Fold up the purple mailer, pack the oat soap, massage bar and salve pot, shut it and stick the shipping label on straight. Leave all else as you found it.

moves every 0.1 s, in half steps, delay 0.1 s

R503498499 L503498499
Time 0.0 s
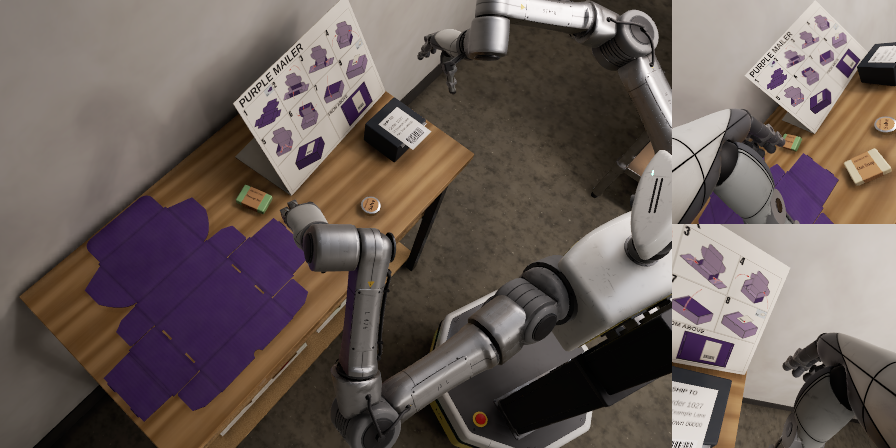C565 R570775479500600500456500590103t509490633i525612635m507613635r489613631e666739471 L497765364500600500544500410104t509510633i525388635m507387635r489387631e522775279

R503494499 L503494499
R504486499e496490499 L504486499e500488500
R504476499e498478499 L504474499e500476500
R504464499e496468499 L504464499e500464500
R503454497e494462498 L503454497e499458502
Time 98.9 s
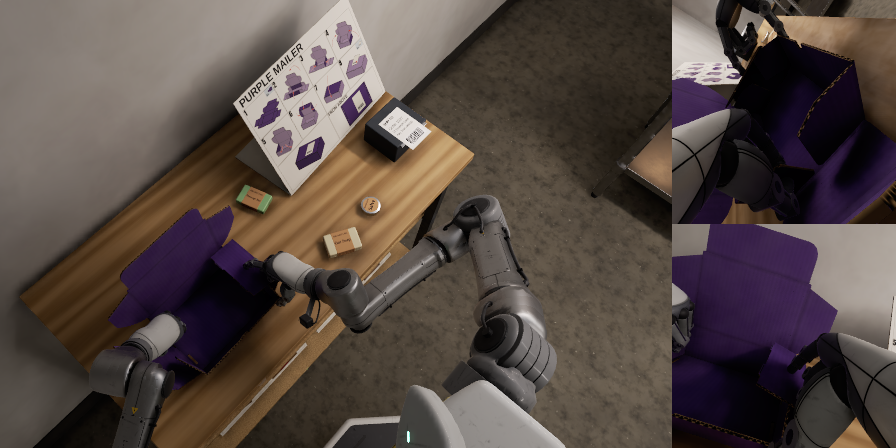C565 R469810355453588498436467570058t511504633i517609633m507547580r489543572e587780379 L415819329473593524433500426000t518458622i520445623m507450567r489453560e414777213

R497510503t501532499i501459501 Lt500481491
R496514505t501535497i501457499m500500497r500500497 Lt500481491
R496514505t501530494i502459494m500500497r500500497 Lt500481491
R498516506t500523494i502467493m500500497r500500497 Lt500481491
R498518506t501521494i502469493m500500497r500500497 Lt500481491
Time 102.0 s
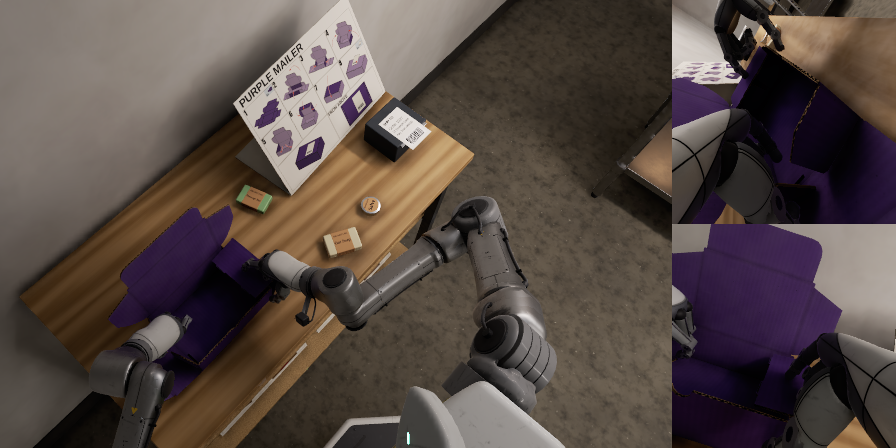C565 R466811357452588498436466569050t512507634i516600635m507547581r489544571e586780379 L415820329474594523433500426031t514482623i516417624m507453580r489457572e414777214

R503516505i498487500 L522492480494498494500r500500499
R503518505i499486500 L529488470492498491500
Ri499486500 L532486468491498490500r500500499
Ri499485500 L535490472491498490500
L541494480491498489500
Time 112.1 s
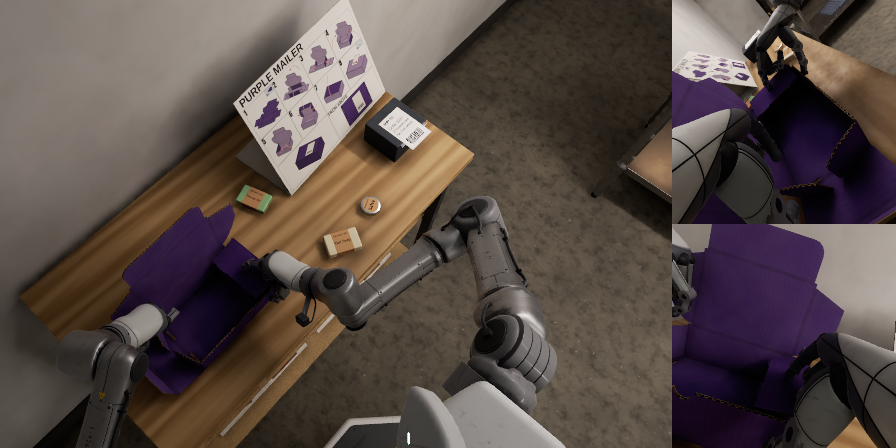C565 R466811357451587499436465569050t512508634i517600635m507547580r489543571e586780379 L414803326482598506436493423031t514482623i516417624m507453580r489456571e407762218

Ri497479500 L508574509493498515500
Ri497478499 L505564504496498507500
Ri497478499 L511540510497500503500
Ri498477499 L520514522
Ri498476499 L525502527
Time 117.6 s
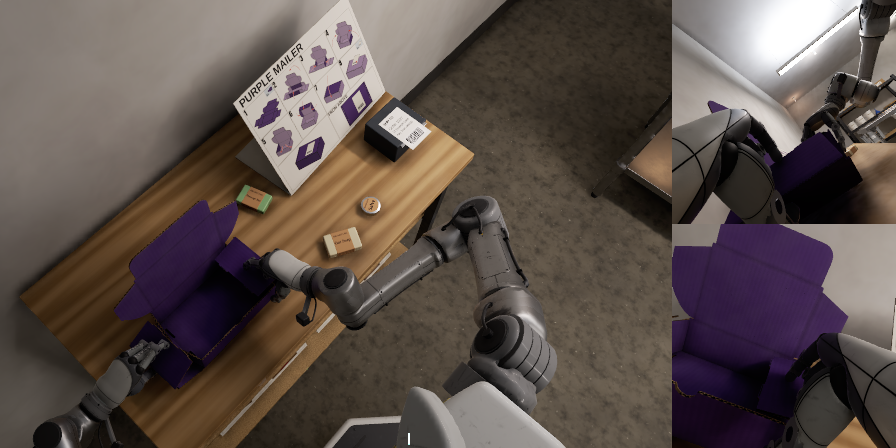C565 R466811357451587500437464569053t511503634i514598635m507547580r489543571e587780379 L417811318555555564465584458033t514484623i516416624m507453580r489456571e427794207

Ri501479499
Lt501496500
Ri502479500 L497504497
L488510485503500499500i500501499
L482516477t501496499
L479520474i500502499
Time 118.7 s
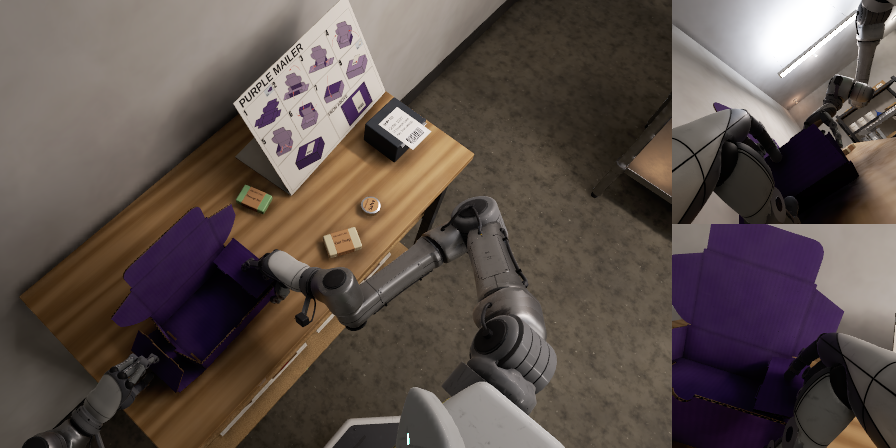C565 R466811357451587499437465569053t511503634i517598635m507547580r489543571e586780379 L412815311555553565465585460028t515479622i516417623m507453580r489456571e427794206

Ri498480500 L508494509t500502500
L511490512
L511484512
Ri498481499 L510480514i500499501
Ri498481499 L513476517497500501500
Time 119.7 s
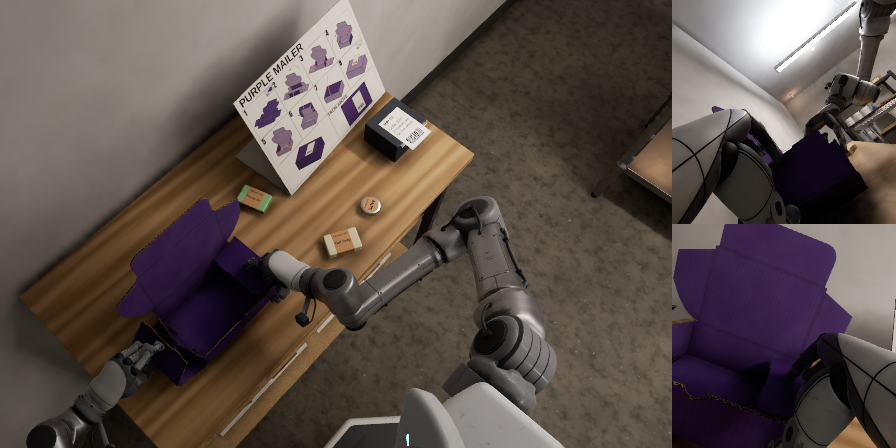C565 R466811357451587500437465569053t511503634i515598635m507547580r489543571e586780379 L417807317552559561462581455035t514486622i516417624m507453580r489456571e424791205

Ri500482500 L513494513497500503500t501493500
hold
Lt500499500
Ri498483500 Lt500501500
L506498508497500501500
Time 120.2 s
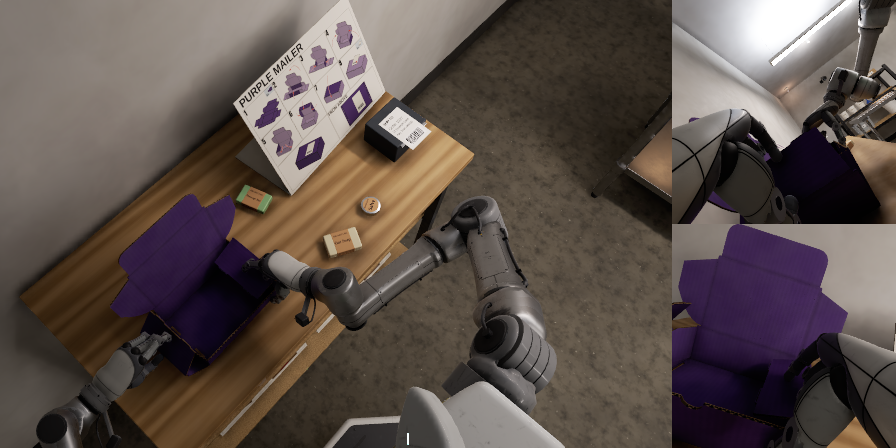C565 R466811357452587499436465569053t511503634i517597636m507547580r489543571e586780379 L419806319551562560460579453027t515478623i516417624m507453580r489456571e424790205

L511494523495502503500t500502500i500501500
L519494532494502504500t500503500
L523500531494500506500
Ri497483500 L522506529494500506500t499505502
L523508527496500505500t499507503
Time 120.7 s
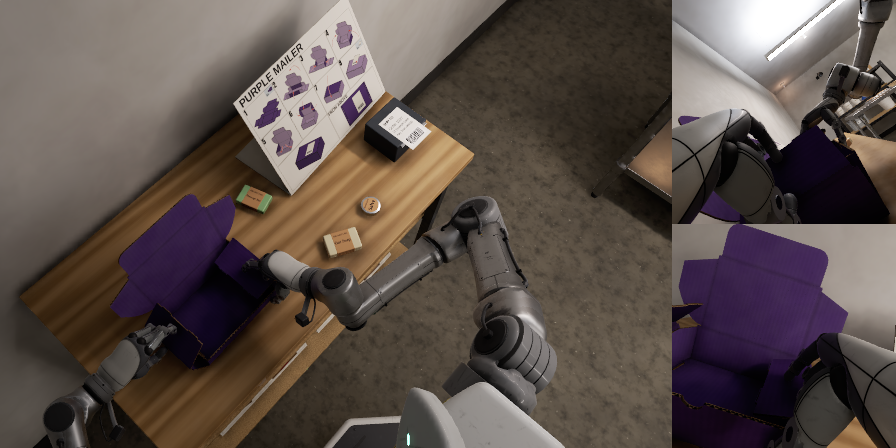C565 R466811357452588499436466569053t511503634i517598636m507547580r489543571e586780379 L421805324550566557457575450025t515476620i516417624m507453580r489456571e422789208

Ri497484500 L523510525497500503500t498510503
L520512522t498513504
L516506520497500503500t499507501
L517508518490500509500i500499500e488484511
L512508515490500511500t500501500
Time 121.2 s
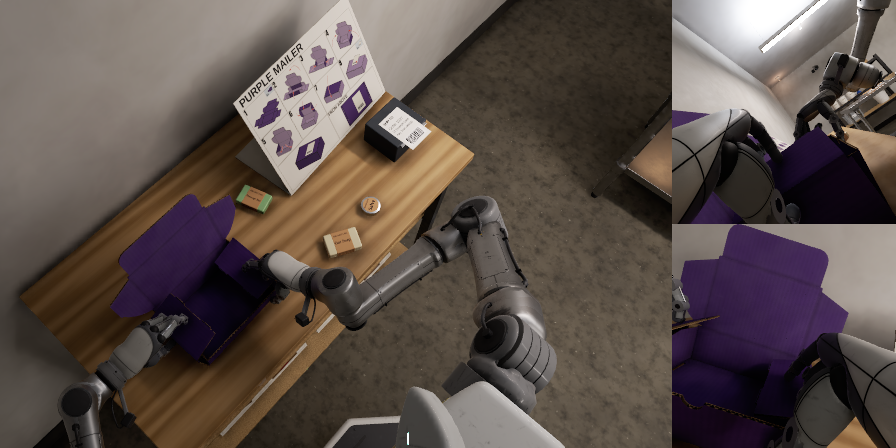C565 R466811357452587499436465569053t511503634i517598636m507547580r489543571e586780379 L426807329548569554455572448035t514486623i516418624m507453580r489456571e422789212

L508502507494500506500t500498500
Lt501496500
Ri497485500 L502500501t501495500
Lt501495501i500501500
Rt500498500i498487500 Lt501492500i501505499m500500499r500500499
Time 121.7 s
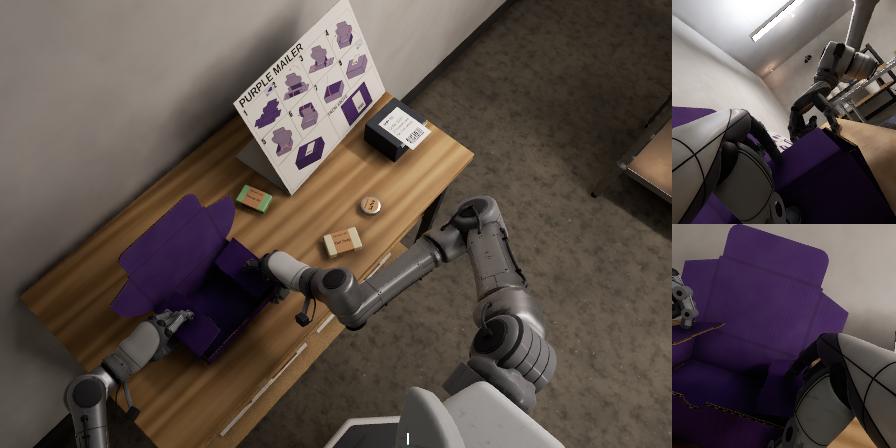C565 R466811357452587499436465569053t511503634i516598636m507547580r489543571e586780379 L427808330544574550451567444036t513487623i516417624m507453580r489456571e420786212

Rt500502499i499493499 L504502501499500502500t501492500i501506499m500500497r500500497
Ri500494499 L503504499496498505500
Ri499495499 L503506499488498511500t501493498i500503499m500500497
R503518505t501504499 L504508501480500516500i500503499r500500499
Rt500502500 L506506506474500521500t500496498
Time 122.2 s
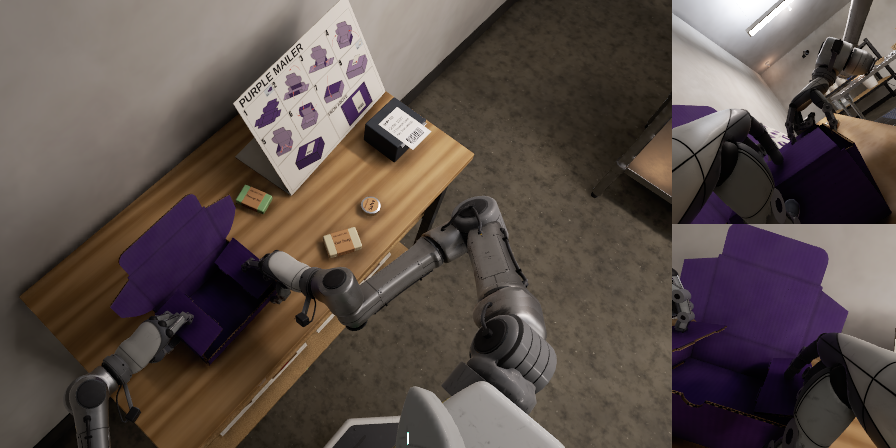C565 R466812357452588499436466569052t511505633i518600634m507547580r489543571e586780379 L427809330541578548449563441027t515480624i517422623m507453577r489456569e419784211

R502516507t501503499i498492500 L506504508473500525500t500497499i500503500
Ri497491500 L506504508472500526500t500496499i500503500
Rt501503499i497490500 L506506506470500526500t500495499i500503500
Rt501503500i497488501 L504506506471500524500t500495500i500503500e476450532
Ri496487501r500501501 L504508506473500525500t500495500m500500499r500500499
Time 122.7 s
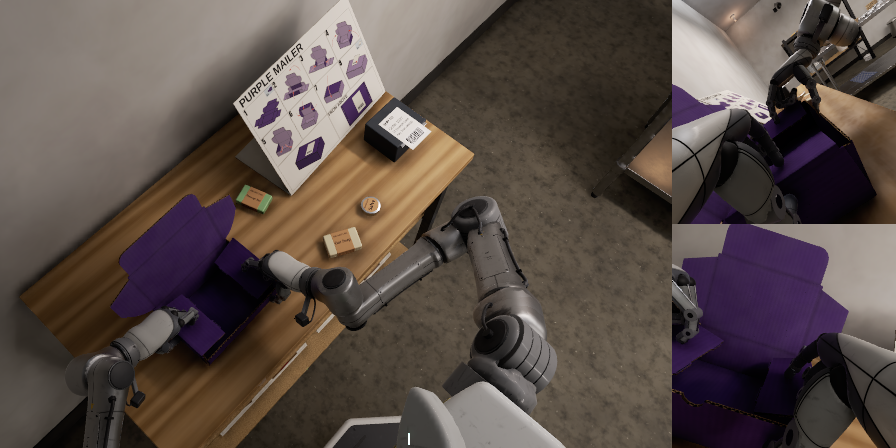C565 R466812357452588499436466569050t512507632i518599633m507547580r489543571e586780379 L427812330522594526439534429021t515477622i518426622m507453576r489456568e412773216

Ri496486501 L505510504472500526500t500495500i500502500
R503516505t500503499i496485500 L505512504470500526500t500495499i500503500m500500498r500499498
Rt501504499i497484500 L505512504471500524500t500495500m500500498r500499498
Ri497483500 L505514504471500524500t499496500m500500497r500499497
Ri497482500r500499499 L505518504470500526500t500498500i500500501m500500497r500499497
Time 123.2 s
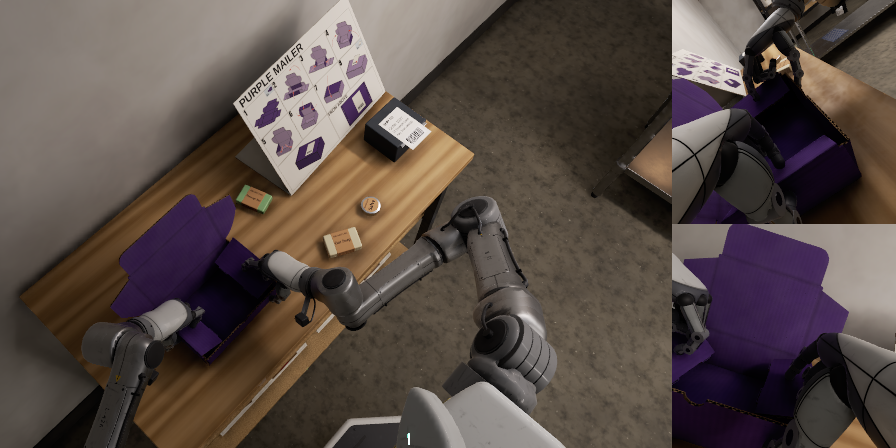C565 R466812357452588499436466569048t512508632i517599634m507547580r489544572e586780379 L427814330500600500435500424016t516473621i518430622m507453575r489456566e409762226

Ri497481500 L505524504470500526500t500498500i500499501r500500499
L503526503473502523500t500499500m500500501
Rt500501500i498482499 L502526501476502521500t500498500i500499501m500500502r500501502
Ri498482499 L501526498482500517500t500498500i500499501m500500503r500501503
Ri498481499 L501526496488500511500m500500503
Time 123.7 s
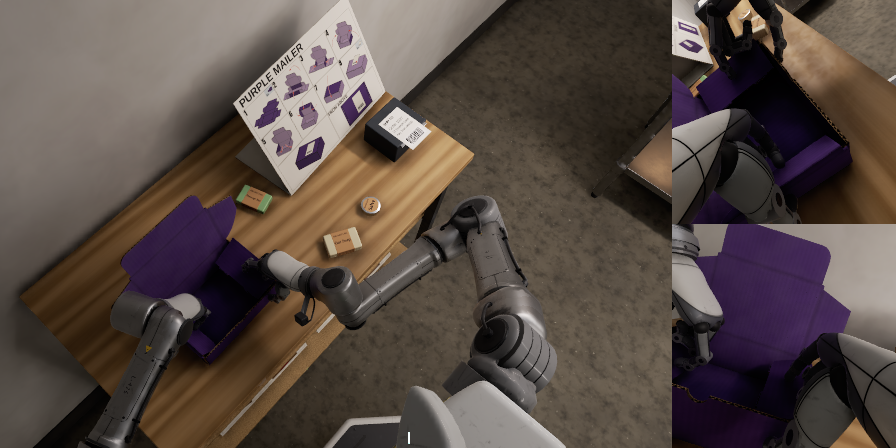C565 R466812357452588498436466569045t512510632i516596634m507547580r489543571e586780379 L427818330479595476438469428019t515476622i518428621m507453573r489455565e410757239

Rr500501501 L500522494492500506500i499499502m500500503r500500503
Ri498480498
L497514495t501492499i500502502m499500500r500499500
Rt500500501i498479498 Lt501491498m500500497r500499497
Lt501491499i500502502
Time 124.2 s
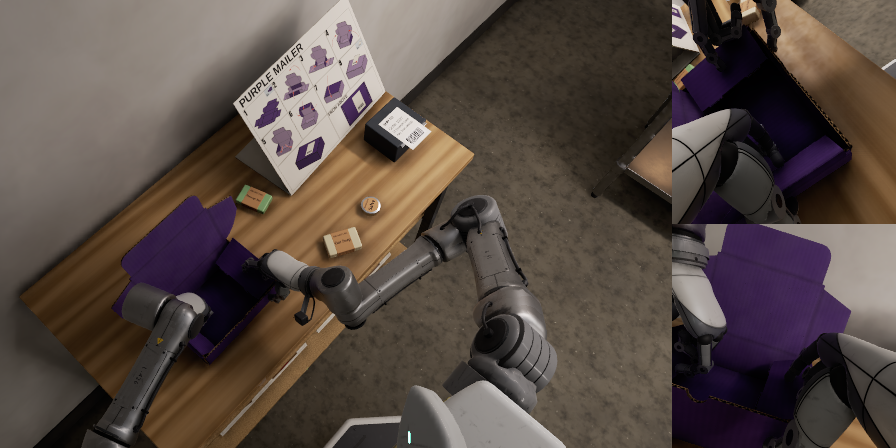C565 R466812357452588498436466569045t512510632i516595634m507547580r489544571e586780379 L427820330475592471440462430022t515478623i518428621m507453577r489456568e411757243

Lt501491499m500500497r500500497
Rt500501500 Lt501492499m500500497r500500497
Rr500499500 Lt501490498r500500498
Ri498480498 L494512494t501490498m500500501r500500501
L492512493t501490498m500500503r500501503
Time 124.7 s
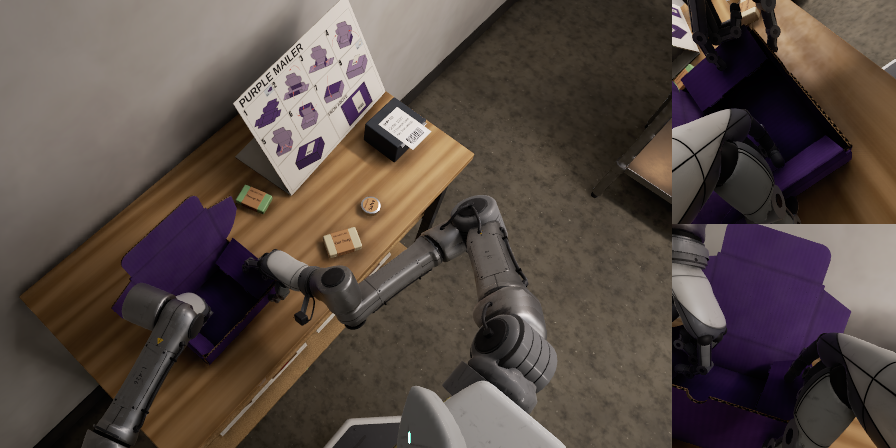C565 R466812357452588498436466569046t512508633i516594634m507547580r489544572e586780379 L427820330475592472440462430021t515478622i518428621m507453571r489455563e411757243

Rt500501499 L492512493t501491499
L490510492t501492499i500503502m500500502r500501502
L490510492t501492499
Ri498479499 L489510490t501493499i500504501m500500501r500500501
hold
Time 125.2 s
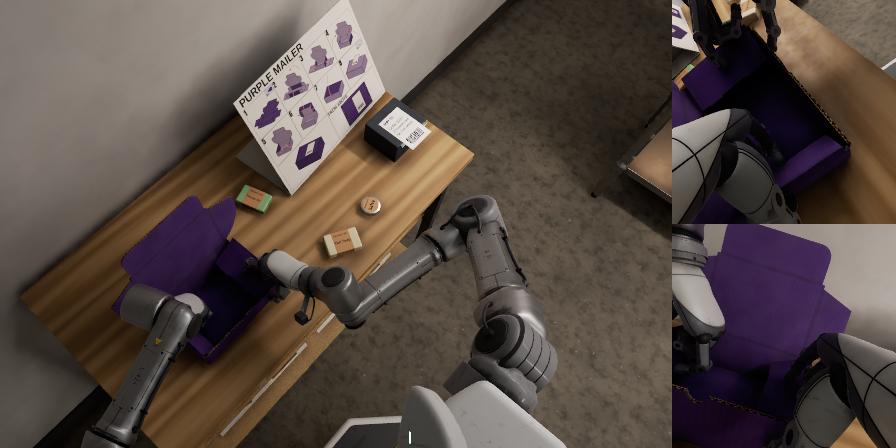C565 R466812357452588498435466569045t512509632i516594634m507547580r489543571e586780379 L426820330475593472440462430020t515476622i518426622m507453575r489456567e411757242

hold
hold
hold
Rt500501501i498479498
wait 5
Ri498479497 L492500491509500492500
Rt500501499 L494492492521500482500
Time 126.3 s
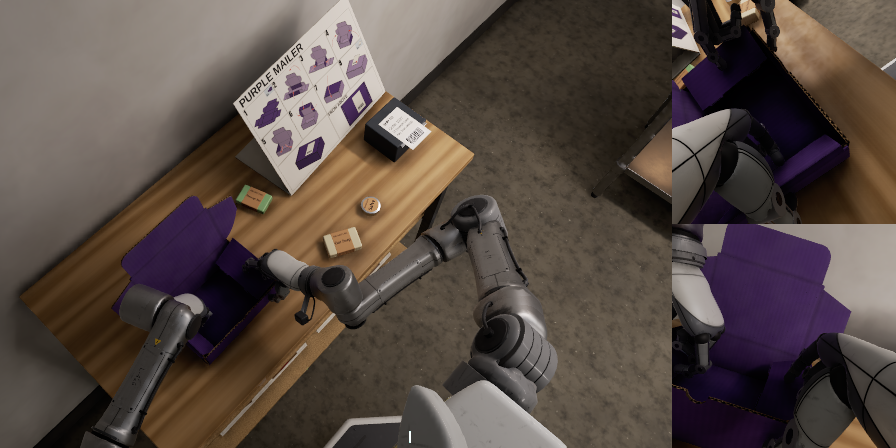C565 R466812357452588498436466569046t512508633i516593634m507547580r489543572e586780379 L426820330475593472440462430019t516475622i518425622m507453575r489456567e411757242

L494486492527500475500t500496499i500507499m500500501
L496482494527500475500t500498499i501508498
Rt500502500 L499482496527500475500
L501486496529500476500t500497499i501505499
Rt501502500i499482498 L499490496530500474500m500500499
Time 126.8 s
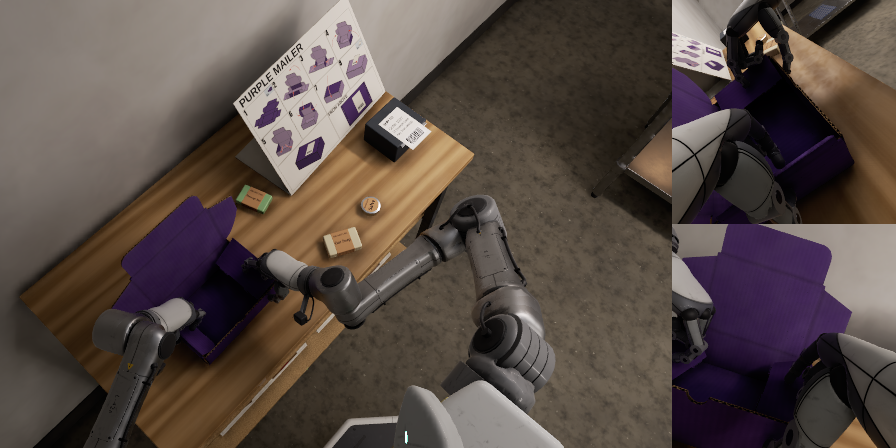C565 R465812357452588498436466569045t512508632i516591634m507547580r489543572e586780379 L426816329494600493435491425013t516471622i518429622m507453576r489456567e409761229

Ri499492500 L497492497530500474500t500497500
Ri499494500r500500501 L497494497530500474500t500497500i500504499r500500499e508530463
Ri499498500 L497496495530500474500t500497500m500500498
Ri499500500 L497498495530500474500t500496499i500505499m500500497r500499497
Ri499503500 L499498497527500475500i500503500m500500497
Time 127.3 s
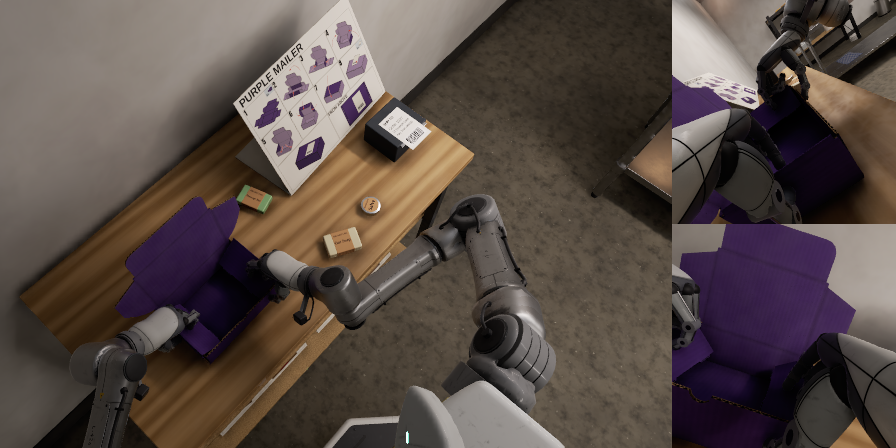C565 R466812357454589498435468569039t512509632i515581633m507547580r490543570e585780380 L426814329519596523437529428011t517469622i518431622m507453574r489456566e411771215

Ri499505501 L499500497519500481500t500498500i500502500
Ri500507501 L500504500512500489500t500499500i500500501
Ri500509501r499499502 L502510501m500500501r500500501
Ri500509500 L504516501m500500502r500501502
Ri500508500 L504520501497500501500t499500500i500500499m500500503r500501503
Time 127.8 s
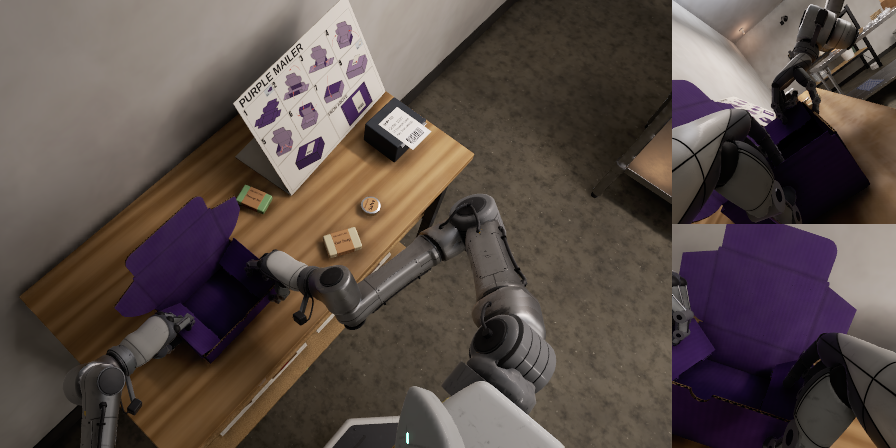C565 R466813357454589498435469569041t512510632i516587634m507547580r489544570e585779380 L426814329529589534441545433011t517469622i518431624m507453572r489455564e414776213

Ri500506500 L504526501492500504500m500500504
Rt500500501i500505500r501499503 L505532504484500511500m500501505r500500502
L505536504477500518500m500501506r500500502
Ri499501500 L506538502475500519500t500501500i500498501r500501504
Ri499499500 L504540501473500518500i500497501m500501510
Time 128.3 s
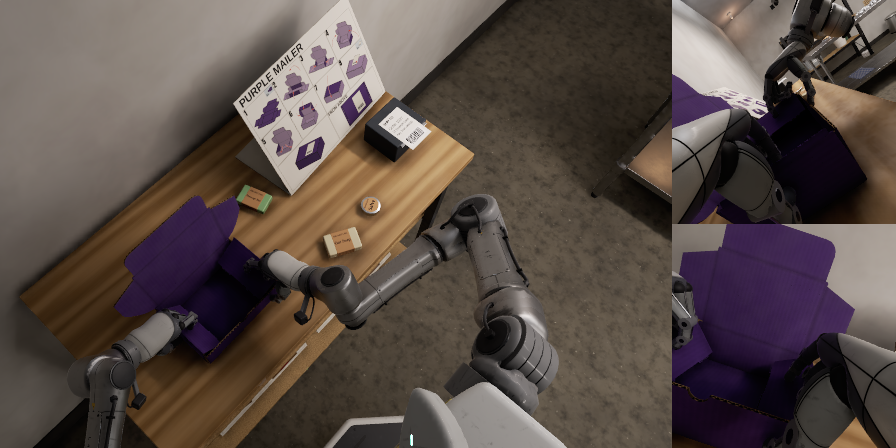C565 R467812357454589498435469569046t512509633i516596634m507547580r489544571e585779380 L426816330519595525437531428012t516469622i518431623m507452568r489456568e411771217

Rt500500499r500499502 L504538501473500518500m500501512r500500502
Ri499498500 L502536501476500515500i499498501m500501514r500500503
Rt500499499i499497500 L503534499483500507500i499500500m499501515
L501532498491500501500i500501500m499500516r500499503
Ri500496500 Lm499499518r500499503
